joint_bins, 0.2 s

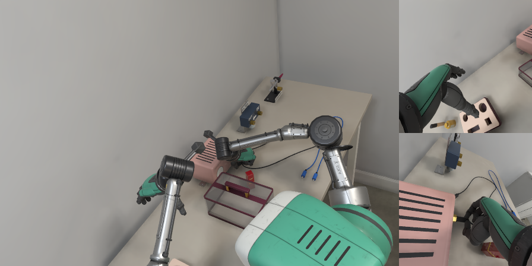R joints -13 138 38 94 93 -97 142, 614 -371 29, 20 -5 -98, -27 -96 -1, 0, tips 13 40 104, 19 55 109, 6 45 63, -10 43 56, -22 42 51. L joints 156 24 -78 81 90 -103 57, 561 48 281, 0 0 -100, -100 0 0, 96, tips 15 12 123, 21 -106 124, 4 -106 125, -13 -107 122, -28 -104 102. Torso joints 37. Base. Camera -24 455 1053, 55 -56 -62, -79 -59 -17

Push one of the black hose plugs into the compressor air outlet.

128 128 128 128 128 128 128 1 128 128 128 128 128 128 128 128 128 128 128 128 128 128 128 128 128 128 128 128 128 128 255 128 128 128 128 128 128 128 128 128 128 128 128 128 128 128 128 128 128 128
